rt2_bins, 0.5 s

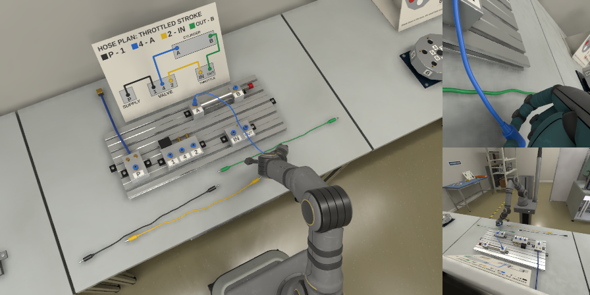R 472 -179 861, -14 -11 -98, 56 -83 2, 1, tips 14 28 90, 19 47 92, 5 36 55. Camera 191 247 2048, 32 -21 -92, -44 -89 4

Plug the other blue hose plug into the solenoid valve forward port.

0 148 168 157 156 66 108 253 128 126 129 127 130 129 128 129 126
